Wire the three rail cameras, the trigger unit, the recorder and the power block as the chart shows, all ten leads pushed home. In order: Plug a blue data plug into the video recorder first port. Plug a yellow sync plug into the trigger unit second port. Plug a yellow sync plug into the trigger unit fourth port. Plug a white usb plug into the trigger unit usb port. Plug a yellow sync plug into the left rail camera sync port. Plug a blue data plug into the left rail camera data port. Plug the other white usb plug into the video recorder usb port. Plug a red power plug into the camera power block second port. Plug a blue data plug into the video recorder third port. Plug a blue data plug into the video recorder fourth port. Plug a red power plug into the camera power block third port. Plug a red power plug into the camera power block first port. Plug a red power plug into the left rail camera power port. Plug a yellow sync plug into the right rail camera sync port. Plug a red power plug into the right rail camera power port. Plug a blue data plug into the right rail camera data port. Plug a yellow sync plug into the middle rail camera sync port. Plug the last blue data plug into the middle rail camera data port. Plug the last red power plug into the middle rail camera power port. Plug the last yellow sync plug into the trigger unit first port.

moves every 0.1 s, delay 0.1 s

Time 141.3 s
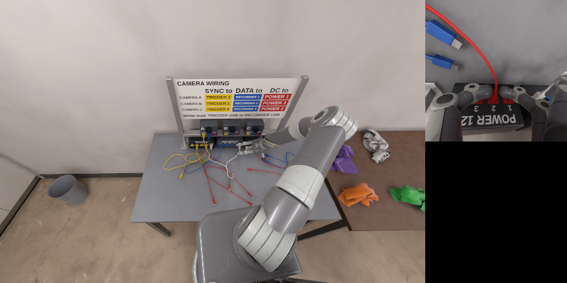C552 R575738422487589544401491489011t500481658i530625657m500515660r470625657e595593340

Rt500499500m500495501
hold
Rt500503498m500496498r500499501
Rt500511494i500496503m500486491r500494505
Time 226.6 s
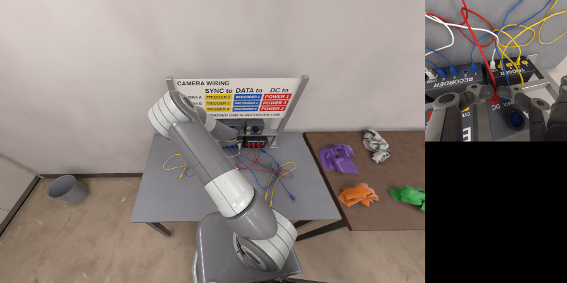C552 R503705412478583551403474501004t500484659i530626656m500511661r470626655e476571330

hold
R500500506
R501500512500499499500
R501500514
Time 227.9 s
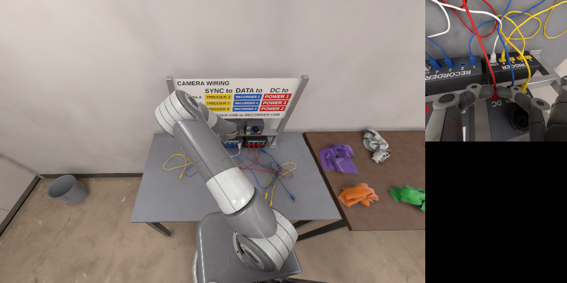C552 R503705421477583550403475498004t500484659i530626656m500511661r470626655e478574334

R499499506
R499499509
R500499511500499500500
R500499511
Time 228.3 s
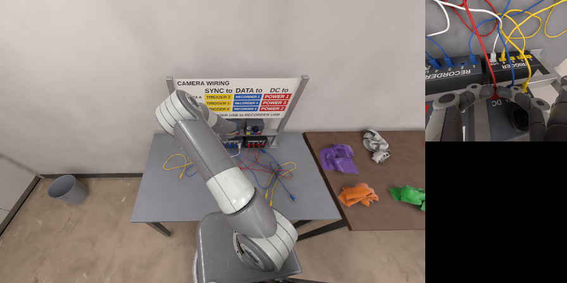C552 R503705422477584550403475497004t500484659i530626656m500511661r470626655e479574335

hold
hold
hold
R500500504t500513492m500479487
R500500500t500504498m500493497
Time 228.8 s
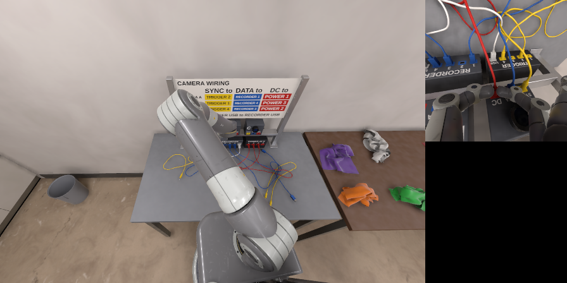C552 R503705423477583550403475497004t500484659i530626656m500511661r470626655e479574335

Rt500499500m500501500
R500500499t500498500m500502500
R501498491t500496500m500504500
R502495480t500495500m500506500e496491491
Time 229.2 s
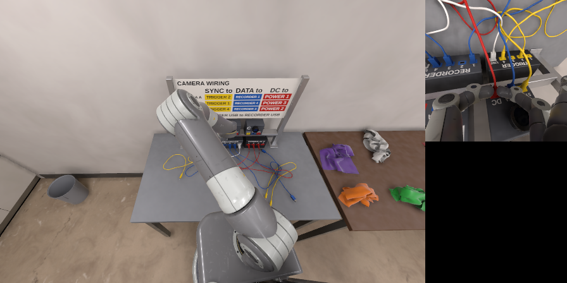C552 R503705420477583550403475497007t500482659i530626656m500512661r470626655e479573334

R503489466t500490499i500499501m500512499r500499501e494485483
R504486454t500493499e495479477
R505484448e497475474
R504484447500502500500m500503500r500499501e496475470
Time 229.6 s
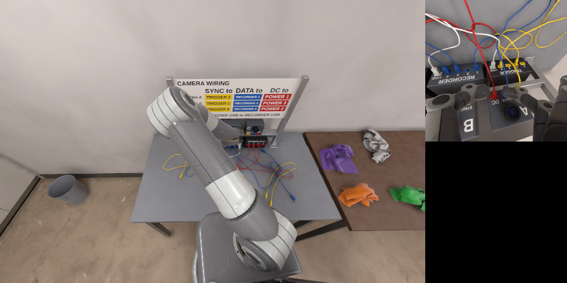C552 R505699402477583551403475497025t500474658i530625656m500523660r470626656e477564324

R497489452500510500500e490478462
R490494460500519499500e482483454
R483499475499526499500e477492453
R480504488499530499500t500501500
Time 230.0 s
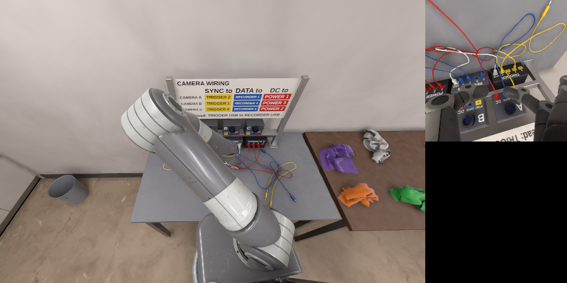C552 R502696385491583555406475522027t500474658i530625657m500524660r470625657e470557306

R478507495499532498500
R478506496499532498500
R477506495499532498500
R477506495499532498500
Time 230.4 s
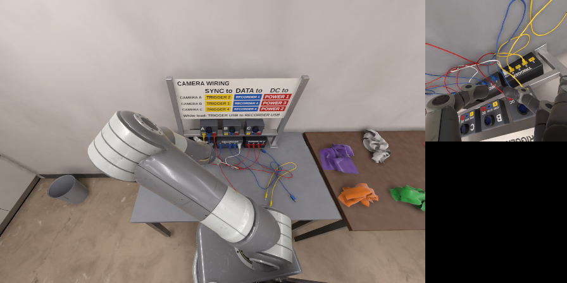C552 R493698383519584551427477564026t500474658i530625657m500524660r470625657e463559294

R478506496499532499500
R478506497499531499500
R478506497499531499500
R478506497498532499500
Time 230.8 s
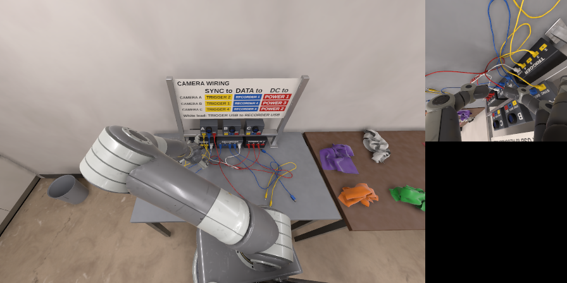C552 R484701381541584535466479591026t500475658i530625657m500524660r470625657e457567293

R479507498498532500500
R480507499498531500500
R480506499498531500500
R480506499499531501500
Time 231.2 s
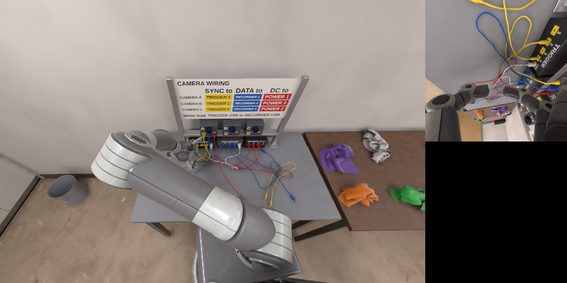C552 R475704379553584509513481597026t500475658i530625657m500524660r470625657e453578301

R481506499499531501500
R482506500498531501500
R483506501498531501500
R483506501499532501500
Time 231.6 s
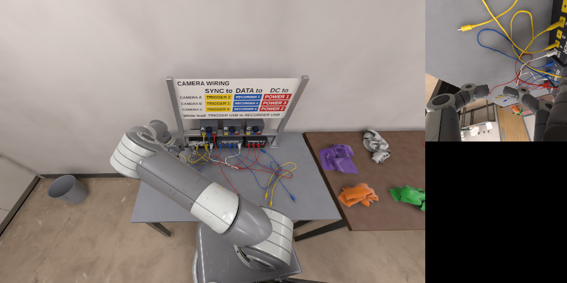C552 R466706378550585483557483580026t500475658i530625657m500524660r470625657e453589313

R483506500499532502500
R483506500499531502500
R484506500499531502500
R485507500499532502500
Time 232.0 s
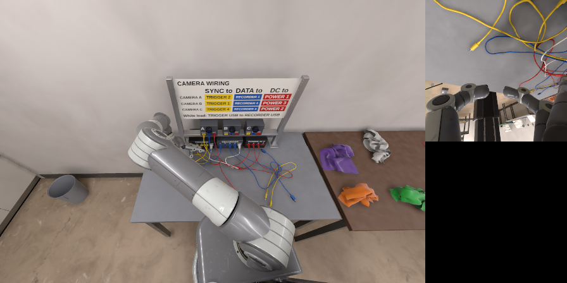C552 R458709377534585461588485544026t500475658i530625657m500524660r470625657e457597323

R485512500500532502500
R487519499500531502500
R490531499500530502500
R494541500501528501500
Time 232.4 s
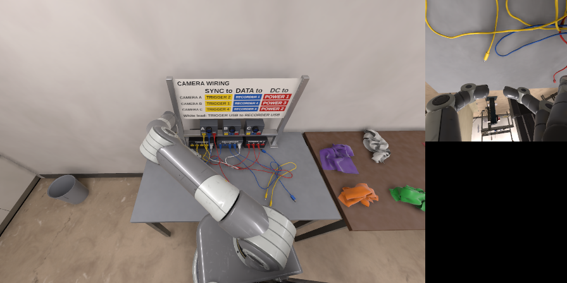C552 R451718376511585449599486498026t500475658i530625657m500524660r470625657e461604330

R498541501501521501500
R501536501501514501500e502523506
R502528501501509501500e501519503
R502519501501506501500
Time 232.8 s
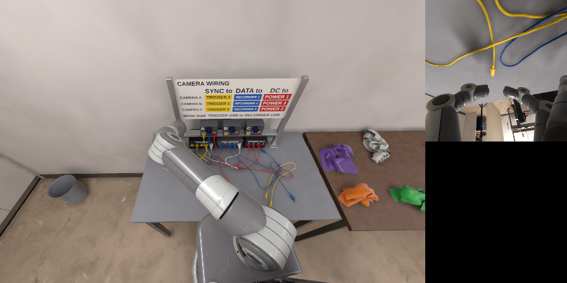C552 R450734376498585448596487475026t500475658i530625657m500524660r470625657e462615333

R501509501
R501503500501501500500
hold
hold
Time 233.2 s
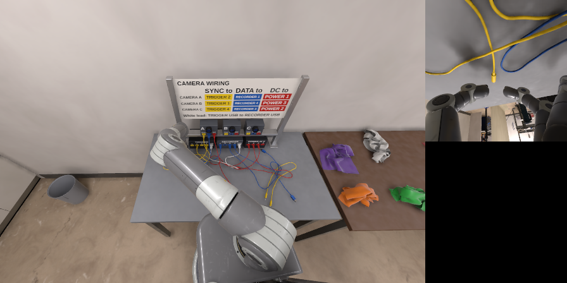C552 R450736376496586449595487472026t500475658i530625657m500524660r470625657e462616334

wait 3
R501500501
hold
R501500500
hold
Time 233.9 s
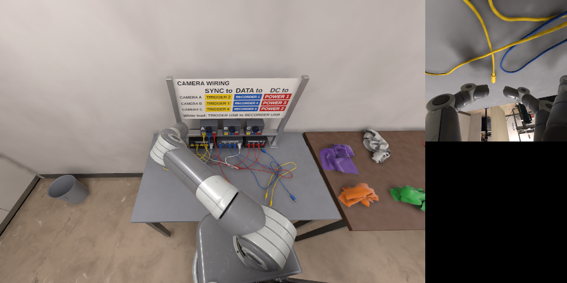C552 R450736376496586449595487472026t500475658i530625657m500524660r470625657e462616334

hold
R499507499t500504500m500496500
R499515498t500505500m500495500
R499518498m500495500
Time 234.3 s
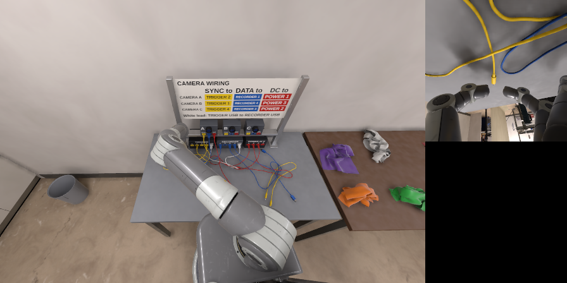C552 R450739375497586449595487472021t500477658i530625657m500521660r470625657e462619334

R499516499501501501500t500504500m500495500
R500513499t500503500m500495500
R500509500t500503500m500495500
R500505500500500500500t500503500m500495500
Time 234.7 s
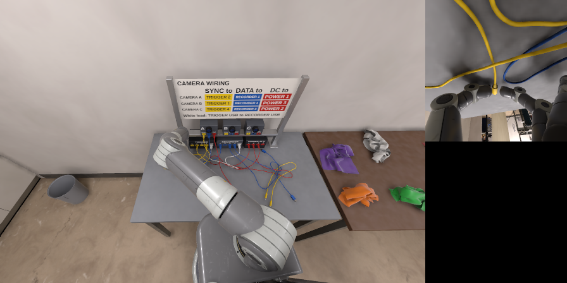C552 R449745375495586449595488471012t500481658i530625657m500515660r470625657e463623335

Rt500504500m500495500
Rt500504500m500495500
Rt500504500m500495500
Rt500499500m500499500
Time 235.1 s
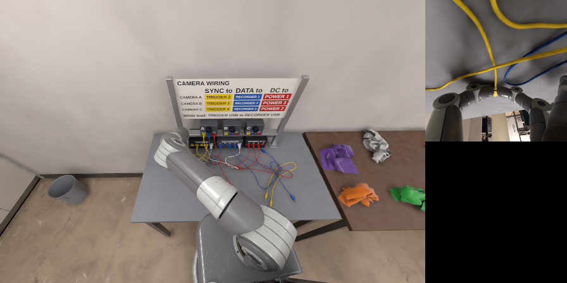C552 R449745375495586449595488471005t500484658i530625657m500512661r470625657e463623335

Rt500506496i500496503m500489493r500498502
Rt500512492i500493506m500478485r500494505
Rt500518488i500493506m500471478r500492506
Ri500492506r500492506
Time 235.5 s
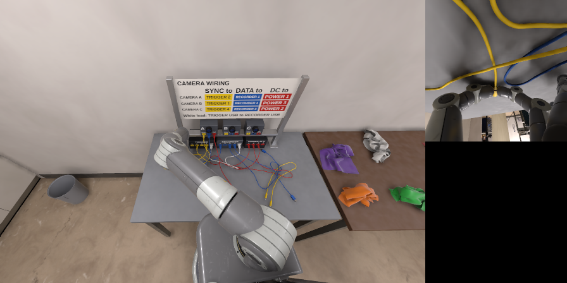C552 R449745375495586449595488471004t500484658i530620661m500511661r470620661e463623335

Rt500519488i500492506m500470478r500492506
Rt500519487i500508494r500508493
Ri500515487r500511491
Ri500515486
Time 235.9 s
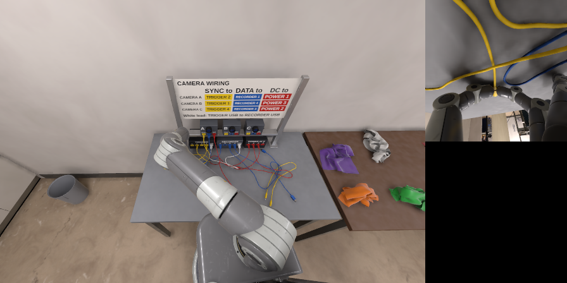C552 R449745375495586449595488471004t500484659i530623659m500511661r470621660e463623335

Ri500508493
Ri500500499
Ri500499501
Ri500498502
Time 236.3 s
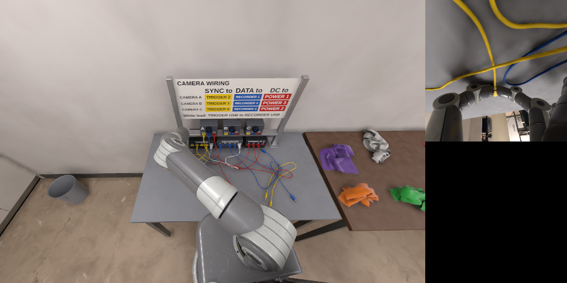C552 R449745375495586450595488471004t500484659i530628653m500511661r470626655e463623335

hold
hold
hold
R499492497500498499500
R499481494500496499500
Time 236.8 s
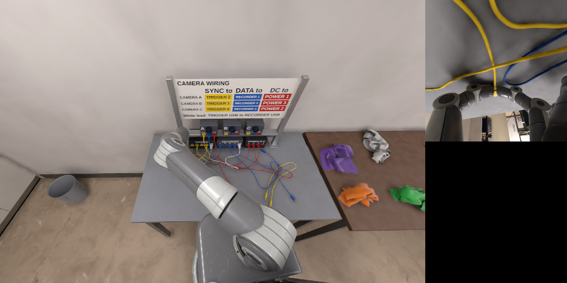C552 R450745375496586449595488471004t500484659i530627655m500511660r470626655e462622334

R501468491500491499500
R505459488499485498500
R510460488499478496500
R515467489500473494500
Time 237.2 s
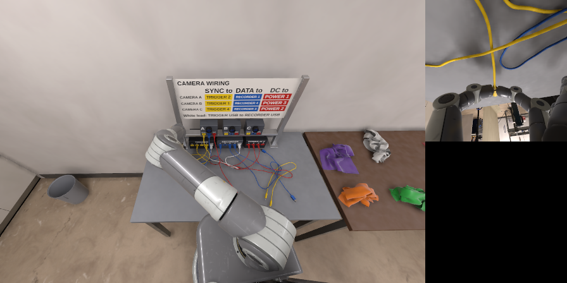C552 R451730371506586450598486488004t500483659i530627655m500510660r470626655e458608327

R519474491500470494500e486483477
R521478492500469494500e485485472
R521480492501469494500e486482470
R521480491502470494500e487478466
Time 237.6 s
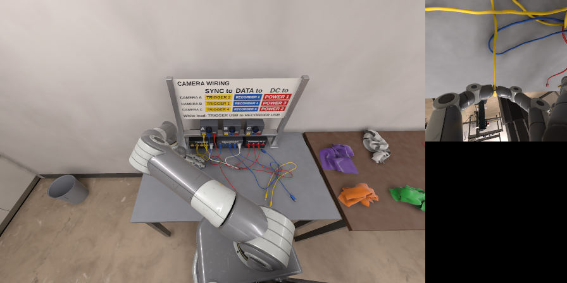C552 R460719367534585460592479532004t500483659i530627655m500510660r470626655e452599315

R523481493503470494500e487478461
R525482495503469495500
R527483498503469496500
R530485502504470496500
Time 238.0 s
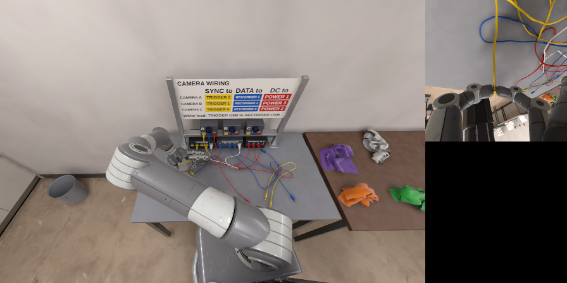C552 R471711365552584484567471569004t500483659i530627655m500510660r470626655e448588299

R533487506505470496500
R535489510506469497500
R538491514506470498500
R540493517505471499500e503486484
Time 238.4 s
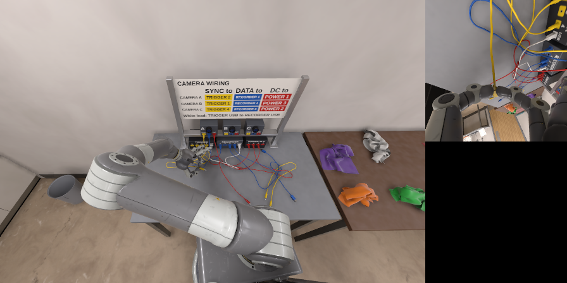C552 R486706369555582516529464589004t500483659i530627655m500510660r470626655e448579287

R540495519505472499500
R539495520506474500500
R538496518505475501500
R537496517505476501500
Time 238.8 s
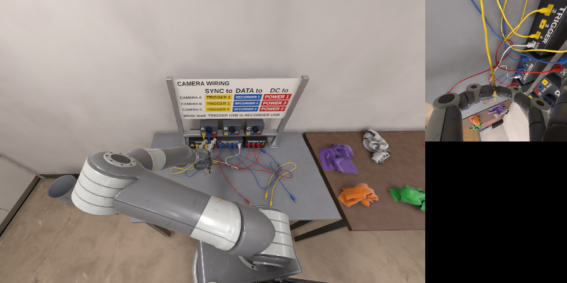C552 R503704378544580542491457590004t500483659i530627655m500510660r470626655e452573290

R535496517505477501500
R534497516504478501500
R535497515504478502500e523496548
R535497515504478503500e528499554
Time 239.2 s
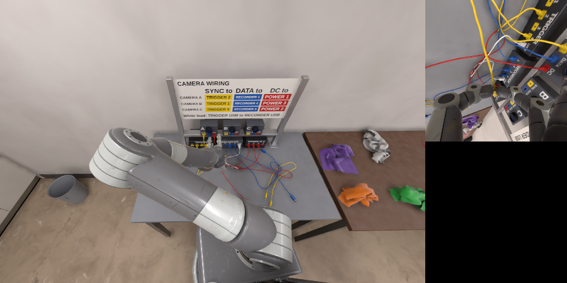C552 R518703385525577558462452579004t500483660i530627655m500510660r470626655e459570306

R535498514503478503500
R534498513503478503500
R533498513503478504500
R534499512502478504500
